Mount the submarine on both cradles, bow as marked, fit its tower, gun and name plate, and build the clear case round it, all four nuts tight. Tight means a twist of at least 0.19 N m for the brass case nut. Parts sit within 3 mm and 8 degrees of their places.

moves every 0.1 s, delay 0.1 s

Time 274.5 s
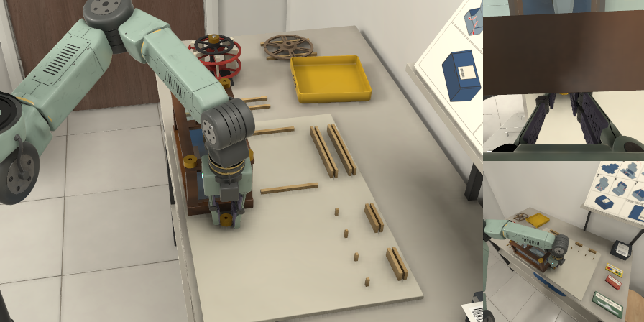C538 R495711479497598517599500514024e441641539

R500477499
R500462500
R500449501
R499441503500499500500e490478495
R499440504500498500500e491479494
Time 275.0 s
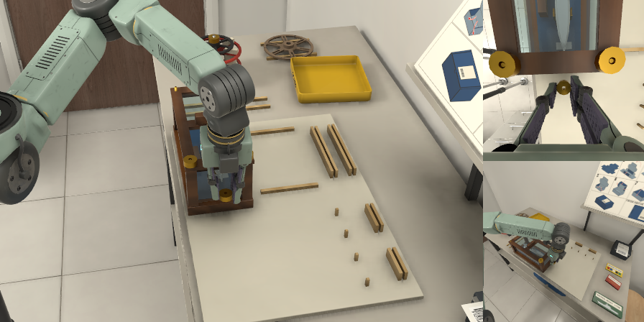C538 R495689480498599517599500514024e437631537

R498444506500497500500e490479493
R497452508500496501500
R495467514500494501500
R492483522500491500500
R488496533500487500500
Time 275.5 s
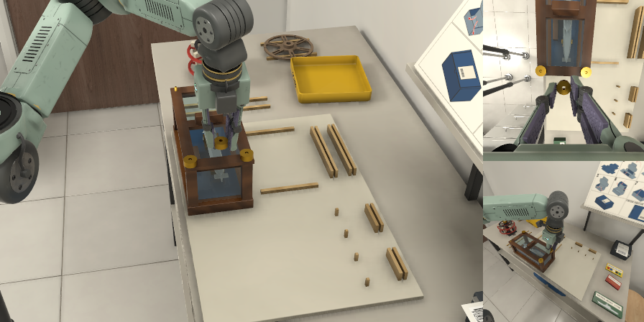C538 R492667486496599516597500524024e429623536

R484502543500482501500
R481505549500479501500e464507515
R481505551501479500500e464508513
R482505549501480500500e468513513
R482505549501479500500e470514511
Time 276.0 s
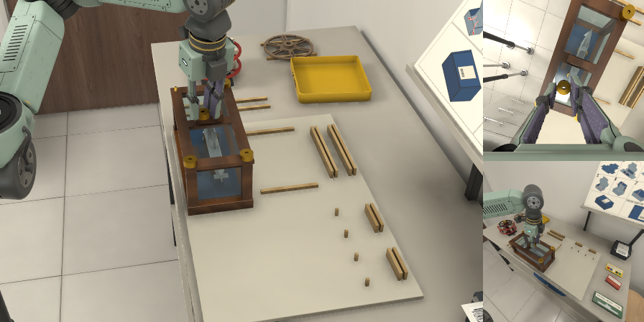C538 R483669512490599513581500558024e410628544

R481505550501479500500e470510507
R481504550500480501500
R482504550500480501500
R483505549501479500500
R484507544501481500500
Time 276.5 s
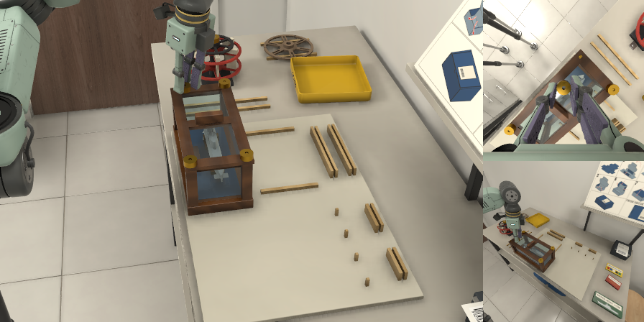C538 R473672540485599508552501585024e394632547

R486509535501484500500
R491513522501490500500
R496514508e494501500
R500509501
hold
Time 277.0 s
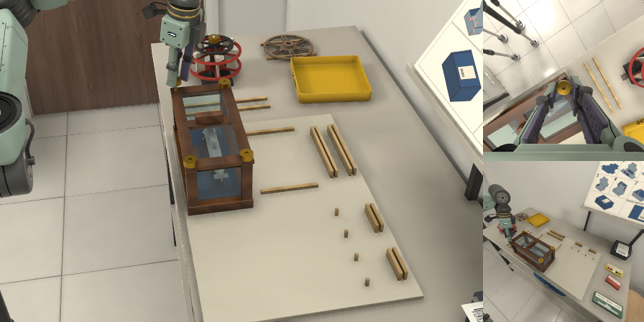C538 R468678550484598506538500592024e389633547

R500500500
hold
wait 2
R500503500
R500506499
R500507499
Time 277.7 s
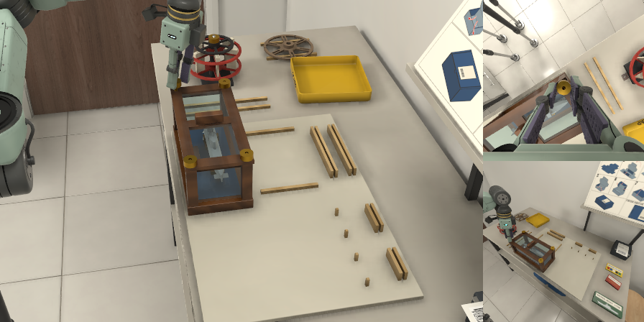C538 R468679550484598506538500592024e389634547

R500506500
R500504500
hold
hold
R499502500498500495510
R499502501496500491508
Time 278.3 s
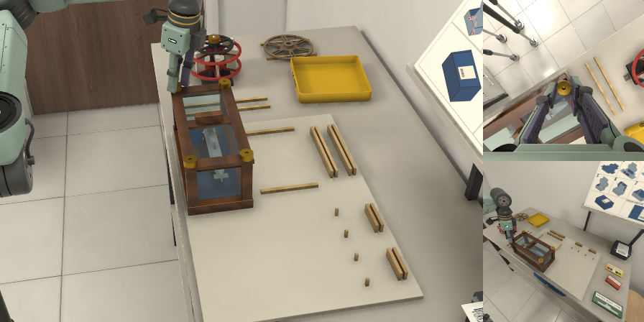C538 R468680550485599506538500592024e387635547

R499502501495500490500
R499501501496500490500e480506498
R499500500498500494500
hold
hold
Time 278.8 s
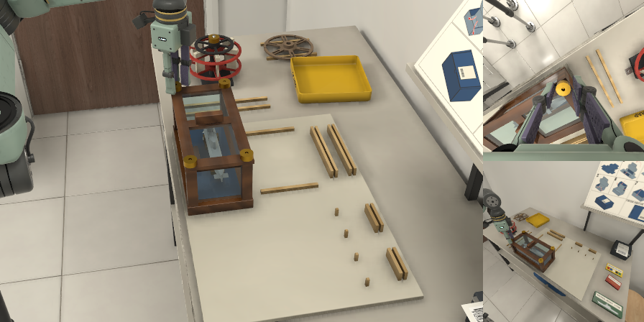C538 R468681551499600500538500592032e380638547

hold
hold
R500501500500510500490
R500501500500522500500
R500501500499538500500
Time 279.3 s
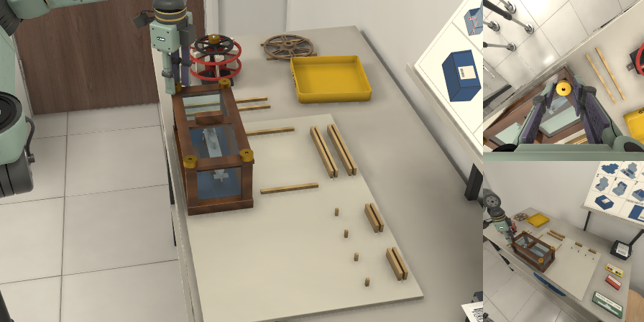C538 R468681551499600500553500585028e380640548

R500501500500551500500e500503501
R500501500500557500500e499500500
R500501500500560500500e499498499
R500501500499559500497e500503501
R500501500499558500500e500500500
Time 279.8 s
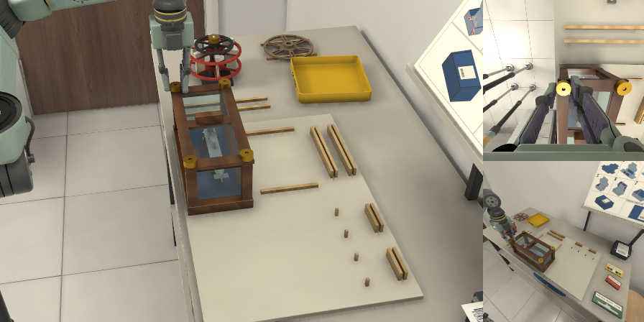C538 R468681551499600500600501497024e380641548

R500501500500560500500e500500500
R500501500500560499500e499498499
R501501500499558500500e500502501
R501501500499558500500e500500500
R501501500500560500500e500503501
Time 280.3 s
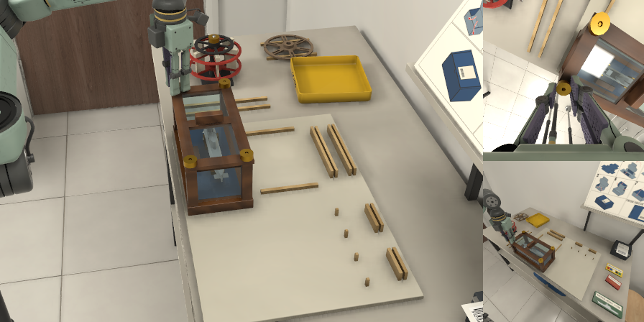C538 R468681551499600500541500409024e380641548

R500501500500560499500e498499499
R500501500499558500500e500501500
R500501500499559500500e500500500
R500501500499559500500e500502501
R500500500500558500500e500499500
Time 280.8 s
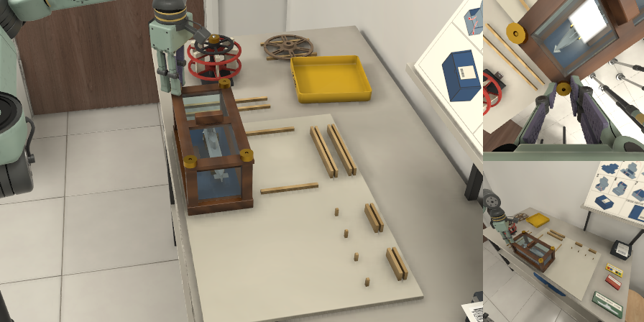C538 R468681551500600500435499424024e380641548

R500500500500558500500e500503501
R500499500500560500500e499498499
R500499500499559500500
R500499500499559500500e500500500
R500499500500559500500e500500500
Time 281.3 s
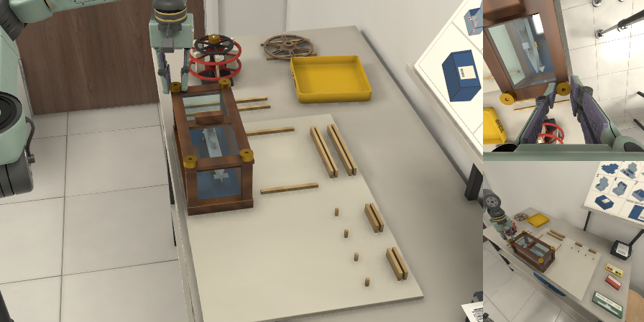C538 R468682551499600499403500526024e380642548

R500499500500558500500e499497499
R500499500500559500500e501502501
R500499500500556500500
R500499500500544500500
R500499500500529500500
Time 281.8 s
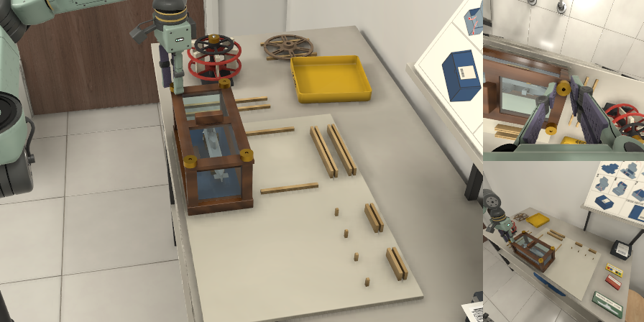C538 R468682551499600500471500596024e381645550

R500499500500514500500
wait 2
R500499500500500500500
hold
R500499500500494500507e498494498
R500499500500482500500
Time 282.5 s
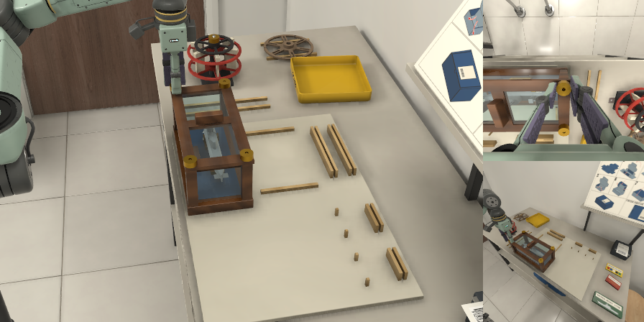C538 R468682551499600500482500598024e381646550

R500499500500467500500
R500500500500452500500
R500501500500443500500
R500500500500442500500e495478491
R500500500500440500500
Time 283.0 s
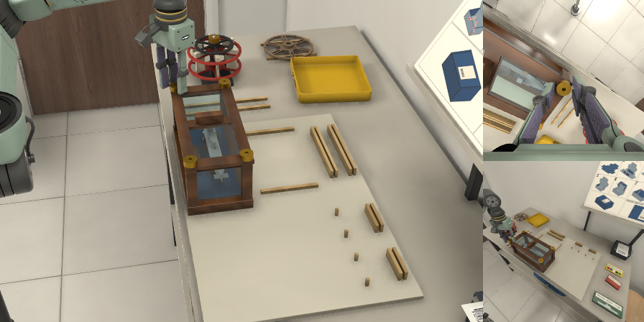C538 R468682551499600500417500556031e379637547

R500500500501442500500e498492496
R500500500501441500500e499499499
R500500500500440500500e499502501
R500499500500441500500e499498499
R500500500500442500500e499499499
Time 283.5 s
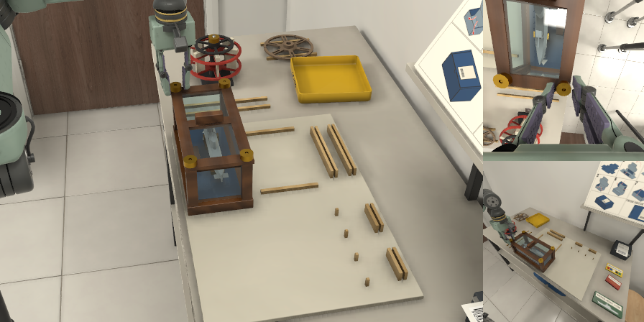C538 R468681551499600500414499450031e379634545

R500500501500441500500e499503501
R500500501500441500500e499500500
R500500500501442500500e500502501
R500500499501441501500e500498499
R500500500500441500500e500500500
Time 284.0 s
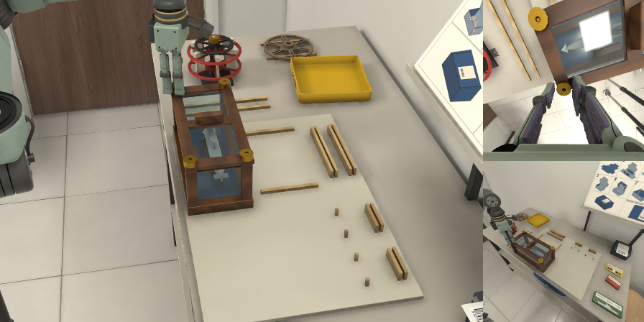C538 R468681551500600500508500400031e379634545

R500500500500442500500e499498499
R499500500500440500500e500502501
R500500500500441500500e499498499
R500500500500441500500e500500500
R500500500500441500500e500501500
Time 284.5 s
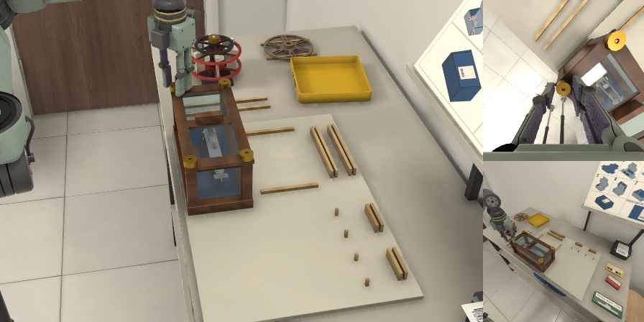C538 R468681551500600500593500463031e379634545

R500500500500441500500e501500500
R500500500500441501500e501502501
R500500500500440501500e501499500
R500500500501440500500e501504502
R500500500501448500500
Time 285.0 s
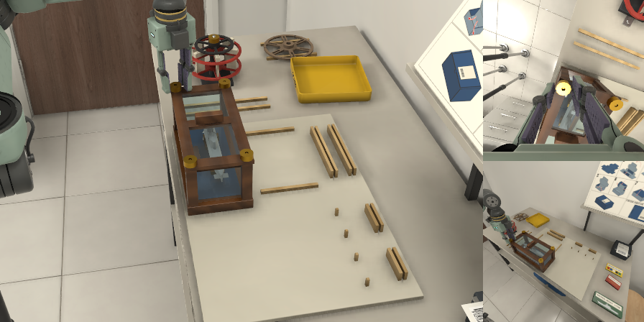C538 R468681551499600500574501567031e379634545

R500500500500459500500e500496498
R500499500500482500490e501504502
R500500500500509500500
R500501500500533500500
R500501500499549500500
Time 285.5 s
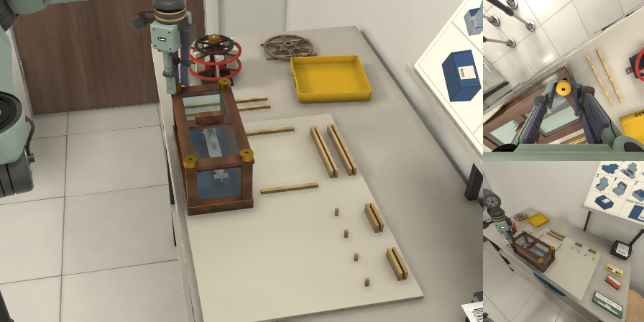C538 R468681551500600500548500587025e379637547

R500501500499557500500
R500501500500559500500e502508503
R500501500500560500500e500503501
R500501500500560500500e498498499
R500501500499560500500e500500500
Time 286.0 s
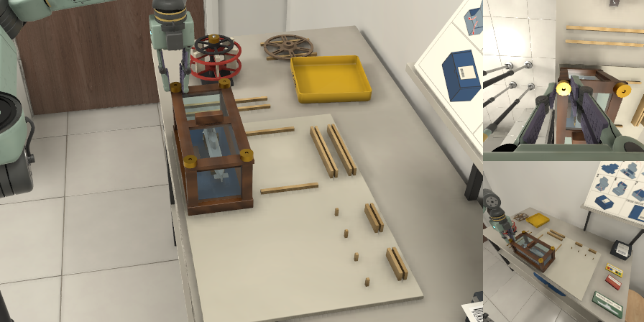C538 R468681551499600500600501500024e380641548

R500501500499560500500e500500500
R501501500499559500500e500502501
R500501500500559499500e499499499
R500501500500559499500e499502500
R500501500500560500500e500500500
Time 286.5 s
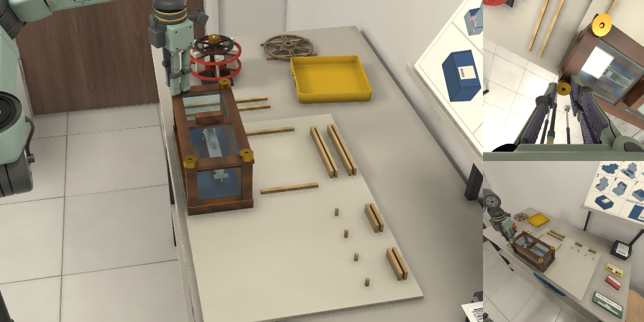C538 R468681551500600500543500410024e380641548

R500501500499560500500e501501501
R500501500499559500500e500499500
R500501500500560500500e501501500
R500501500500558500500e500498499
R500501500500558500500e502502501
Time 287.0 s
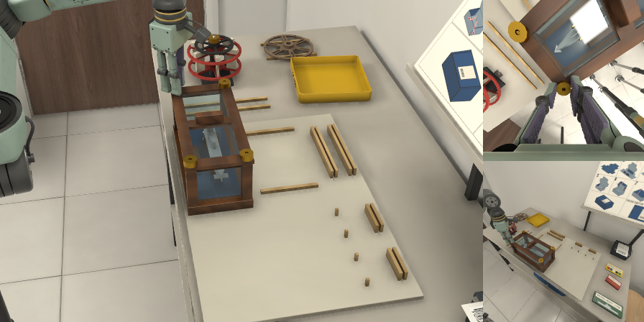C538 R468681551500600500437500423024e380641548

R500501500500558500500e500500500
R500501500500560500500e500500500
R500501500500560500500e500499500
R500501500500559500500e501502501
R500501500500560500500e501500500
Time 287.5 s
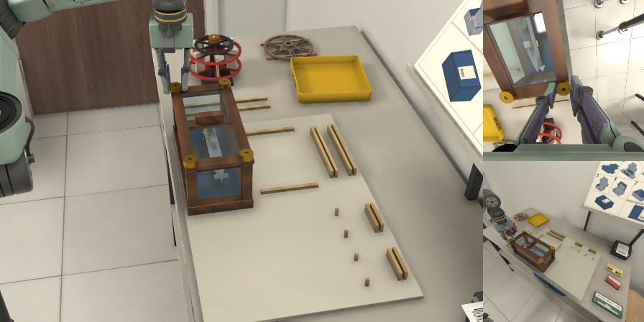C538 R468682551500600500403500523024e380641548

R500501500499559500500e502505502
R500501500499560500500e503508503
R500501500500552500500e500500500
R500501500500542500500
R500501500500527500500
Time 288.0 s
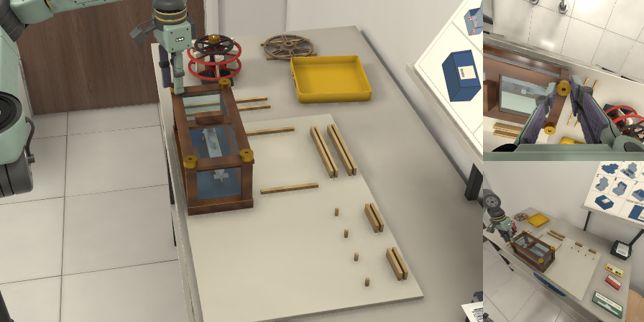C538 R468682551499600500471500596024e381643549

R500501500500512500500
hold
hold
R500501500500486500510
R500501500500470500507
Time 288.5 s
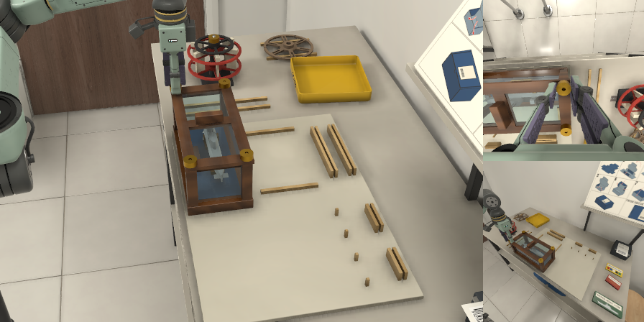C538 R468682551499600500485500599025e381643549

R500500500500456500500e496483493
R500499500500446500500
R500499500501442500500
R501499500501441500500e498487495
R500500500500440500500e499493497
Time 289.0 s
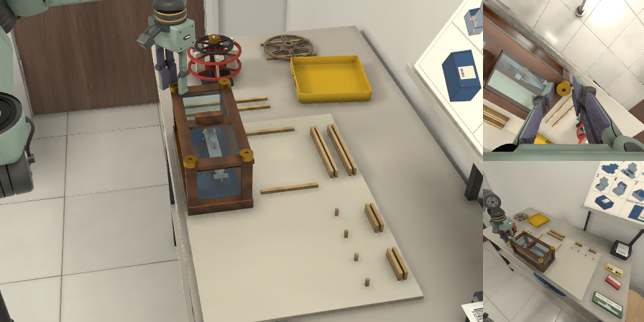C538 R468682551499600500412499547032e379634545

R500500500500441500500e499501500
R500500501500442500500
R500500501500442500500e499500500
R500500500500441500500e499501501
R500501500500441500500e500504502
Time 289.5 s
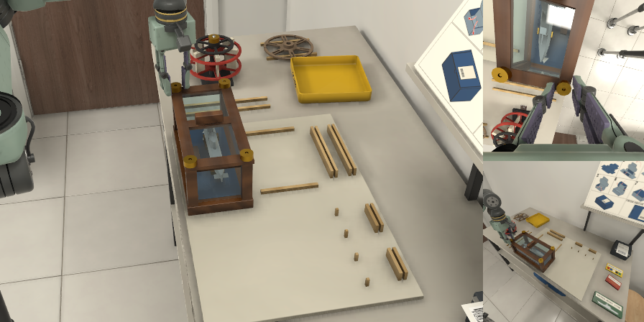C538 R468682551500600499419499442032e379634545

R500500500501441500500e500503501
R500500500501442500500e500501500
R500499500500441500500e500498499
R500500500500441500500e500498499
R500500500500440500500e500502501
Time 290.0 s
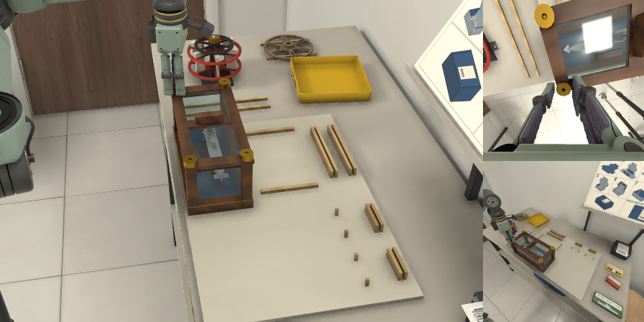C538 R468682551500600500518500402032e379634545

R500500500500442500500e500500500
R500500500500442500500e500502501
R500500500500440500500e500497499
R500500500500440500500e500500500
R500500500500441501500e500500500
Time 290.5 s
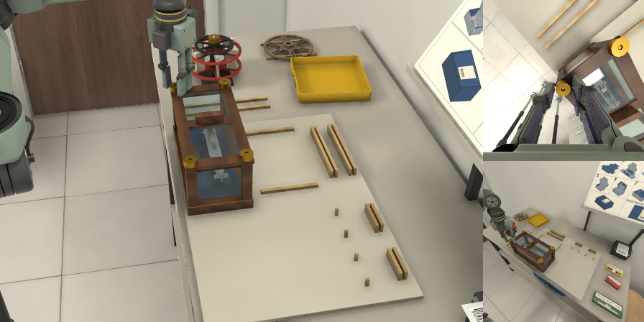C538 R468682551500600500596500474032e379634545

R500501500500442501500e501501501
R500500500500440500500e500502501
R500500500500442500500e499501500
R500500500500442500500e500499499
R500500500501451501500e500500500
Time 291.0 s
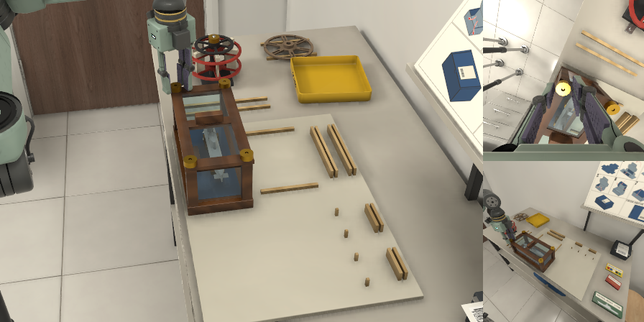C538 R468682551500600499567501574032e379634545

R500500500500466500490
R500500500500494500500
R500500500500520500500
R500500500500541500500e503518508
R500500500500554500500
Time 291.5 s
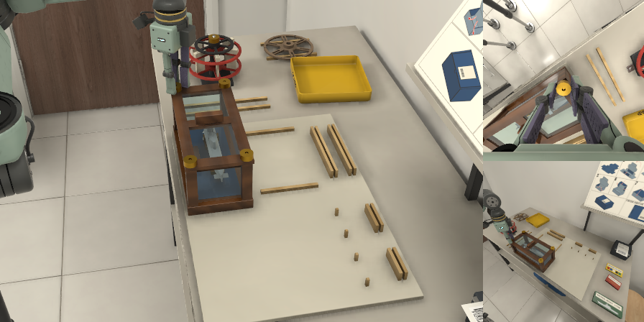C538 R468682551499600500553500585025e379637547

R500500500500559500500e503514506
R501500500500560500500e501505502
R501500500499559500500e501506502
R501500500499559500500e500500500
R501500500499560499500e500502501
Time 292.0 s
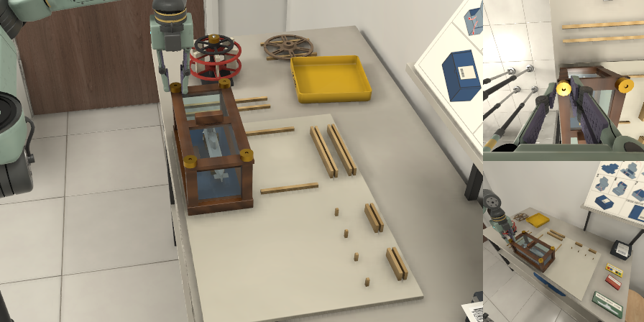C538 R468682551499600500600501490024e380641548

R501500500500559499500e500500500
R501500500500559500500e500501500
R501500500500560500500e499497499
R501500500499559500500e500502501
R501500500499559499500e499498499
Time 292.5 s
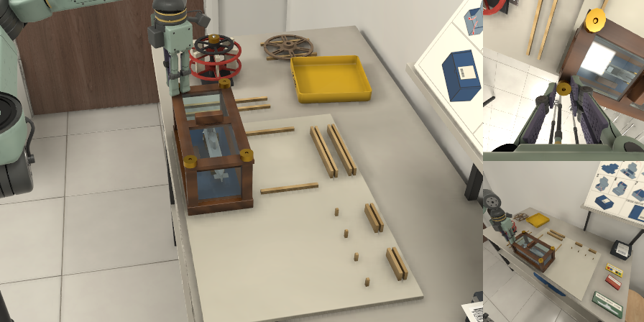C538 R468682551499600500534500406024e380642549

R500500500499559499500e499501500
R500500499500559500500e498498499
R500500499500560500500e500500500
R500500499500559500500e500500500
R500500500499558500500e500502501
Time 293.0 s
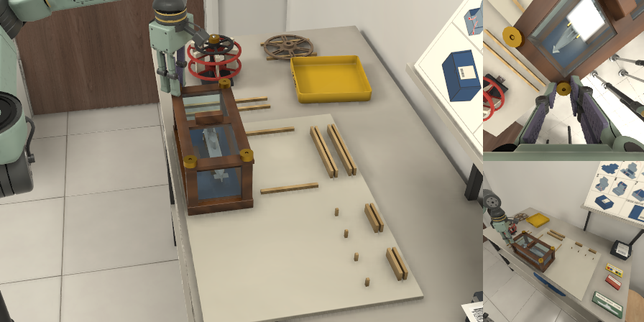C538 R468682551500600500430500429024e380641548

R500500500499558500500e499498499
R500500500500559500500e500501500
R500500500500559500500e500500500
R500500500499558500500e499500500
R500500500500560500500e499497499
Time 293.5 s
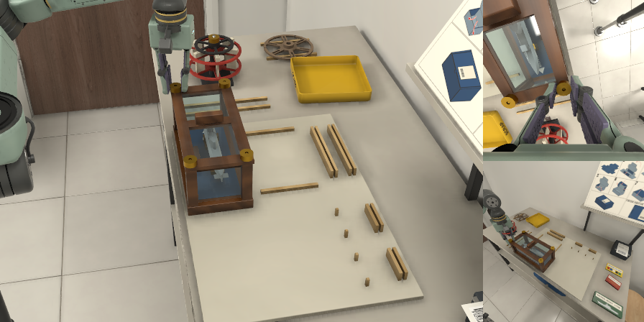C538 R468682551500600500405500532024e380641548

R500500500500559500500
R500500500500557500500e503514505
R500500500500547500500
R500500500500536500500
R500500500500520500500
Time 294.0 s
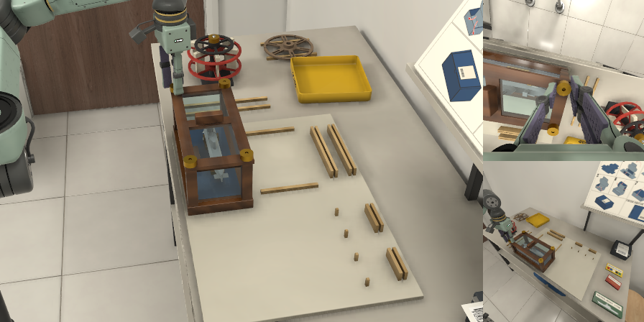C538 R468682551499600500475500597024e381647550

hold
hold
R500500501500487500507
R500500501500473500500
R500500500500458500500e495483494
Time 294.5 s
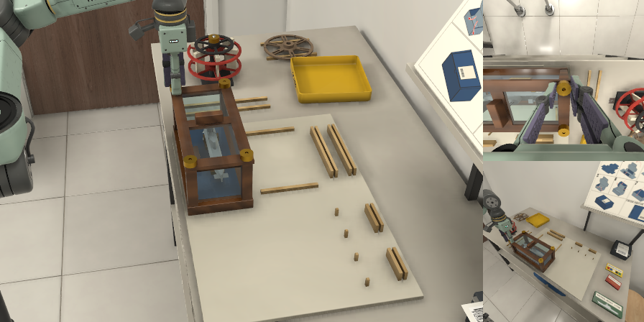C538 R468682551499600500472500596029e381646550

R500500499500447500500
R500500500500442500500
R500500500500440500500
R500500500500440500500
R500500500501441500500e498489495
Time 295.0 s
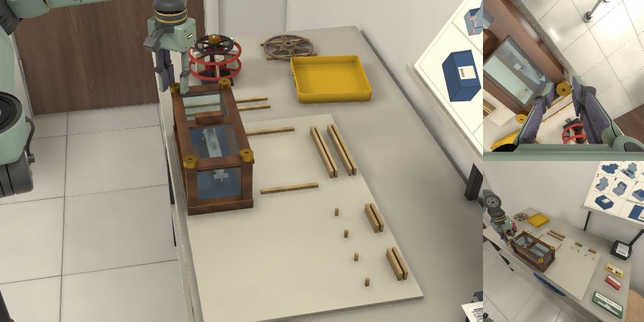C538 R468682551499600500404499527032e379635546

R500500500500441500500e499495498
R500500500500441500500e500502501
R500500500500440500500e500503501
R500500500500440500500e500501500
R500499501501441500500e499498499
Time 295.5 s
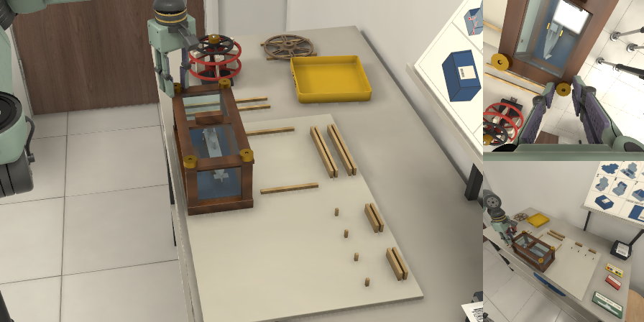C538 R468682551500600499434499425032e379634545

R500500500501441500500e499498499
R500500500500441500500e500502501
R500500500500440500500e500500500
R500500500500441500500e500502501
R500500500500440500500e500497499
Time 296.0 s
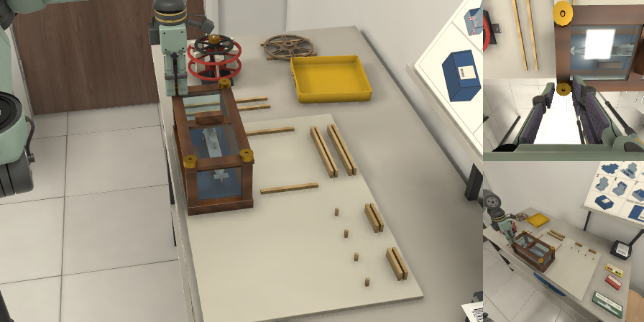C538 R468682551500600500539500408032e379634545

R500500500500441500500e500500500
R500500500500440500500e500501500
R500501500500441500500e501502501
R500500500500441501500e501502501
R500500500500441501500e501499500
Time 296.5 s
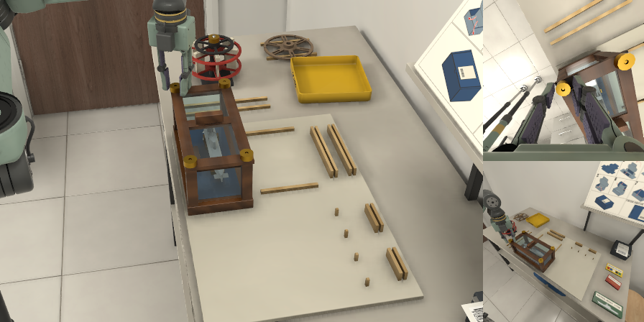C538 R468682551500600500600500495032e379635545

R500500500500442500500e500500500
R500500500501441500500e499498499
R500500500500443500500e500503501
R500499500500454500500e500502501
R500500500500468500490
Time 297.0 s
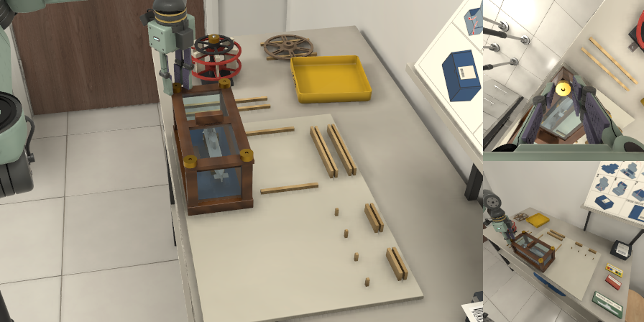C538 R468682551500600500551500586032e379635545

R500500500500495500500
R500500500500521500500
R500500500500542500500
R500500500500554500500
R500500501500558500500
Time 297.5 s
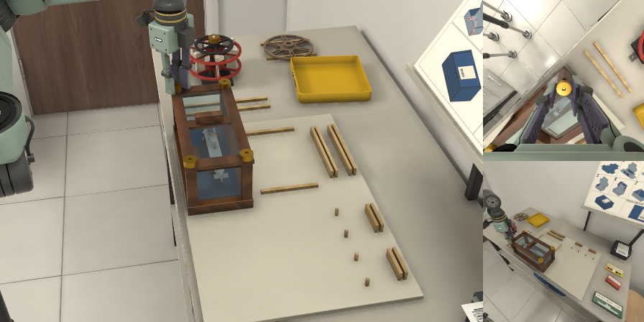C538 R468682551500600500571501570024e379639547

R500500501500560500500e503510504
R501500500500559500500e501505502
R501500500500558500500e499498499
R501500500499560500500e500500500
R501501500499559500500e499498499
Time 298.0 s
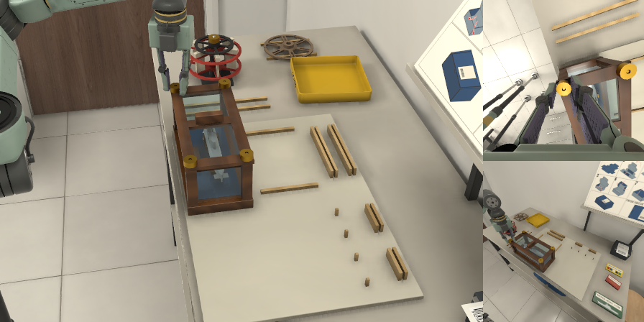C538 R468682551499600500594501466024e380642548

R501501500499560499500e499501500
R501501500500559499500e500500500
R501500500500558500500e500502501
R501500500500560500500e499497499
R501501500499559500500e500500500
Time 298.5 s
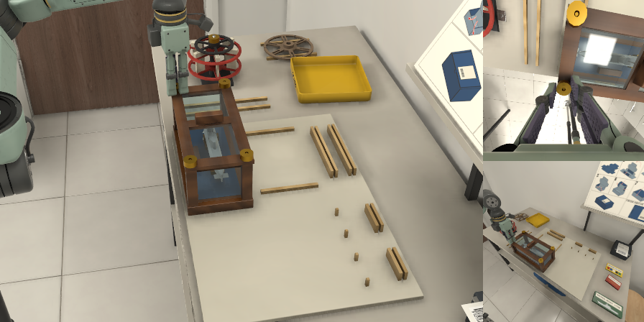C538 R468682551499600500510500400024e380641548

R500501499499558500500e498498499
R500501499499559499500e499501500
R500500499500560500500e500500500
R500500499500558500500e501505502
R500501500499559500500e500500500
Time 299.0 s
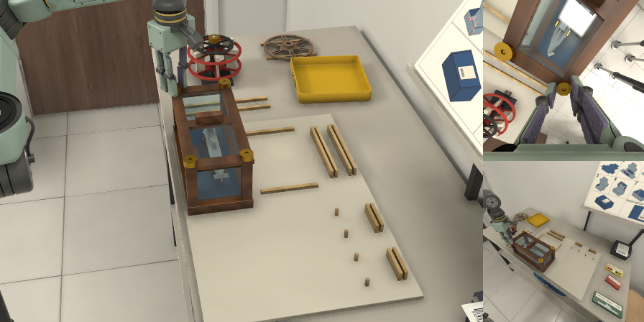C538 R468682551499600500415500447024e380642548

R500501500499560500500e500503501
R500501500500560500500e499498499
R500501500500558500500e500500500
R500501500500559500500e499498499
R500501500500559500500e500503501
